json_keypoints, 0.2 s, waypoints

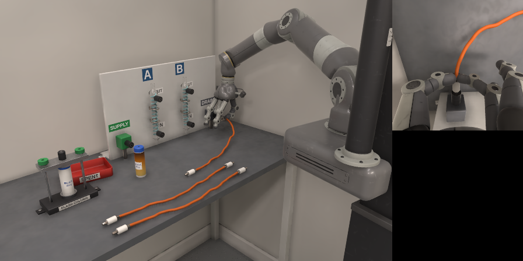R 768 -81 70, 0 7 -100, -20 98 7, 0, tips 0 -15 158, 30 94 176, 0 8 161, -30 94 176. Base. Camera -454 780 581, 81 -47 -35, -50 -86 -2
{"arm": {"points": [768.3, -89.5, 189.6, 770.0, -90.8, 69.2, 765.9, -71.2, 70.6], "thumb": [0.0, -15.3, 157.5], "index": [30.3, 94.2, 176.0], "middle": [0.0, 7.8, 161.1], "ring": [-30.3, 94.3, 176.0]}, "base": [0.0, 0.0, 0.000]}

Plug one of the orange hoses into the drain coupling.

{"arm": {"points": [776.1, -87.4, 189.5, 773.5, -89.8, 69.1, 769.7, -70.2, 70.5], "thumb": [0.0, 4.5, 144.8], "index": [30.3, 94.3, 175.9], "middle": [0.0, -24.6, 135.2], "ring": [-30.3, 94.4, 175.9]}, "base": [-0.1, 0.0, 0.000]}
